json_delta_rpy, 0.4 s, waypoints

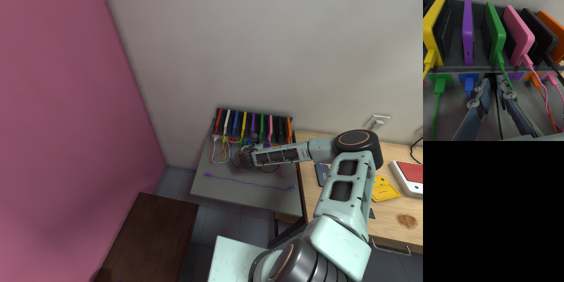R 644 49 44, 80 -21 -57, 4 -92 39, 15. Base. Camera -7 154 786, 63 16 -76, 24 -97 0

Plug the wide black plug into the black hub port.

{"arm": {"position": {"x": 10.3, "y": 0.1, "z": 2.7}, "rotation": {"roll": 0.0, "pitch": -1.5, "yaw": 0.4}, "grip": 0.00}}
